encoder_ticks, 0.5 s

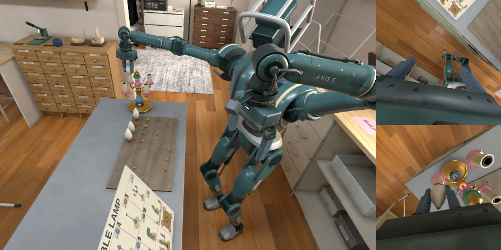R joints 90 59 -70 49 -103 104 121, 511 -561 226, 1 1 -100, -74 67 0, 33. L joints -8 129 28 100 132 -97 26, 370 348 402, 0 0 -100, 0 -100 0, 110. Torso joints 443. Base. Camera 688 653 763, -34 -71 -62, -92 40 5
3068,2715,1248,2602,879,3231,3420,33,1955,3520,2371,3182,3546,940,2340,110,443,0,0,2048

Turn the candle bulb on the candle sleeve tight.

3064,2714,1257,2601,874,3233,3607,30,1955,3520,2371,3182,3546,940,2340,110,443,0,0,2048
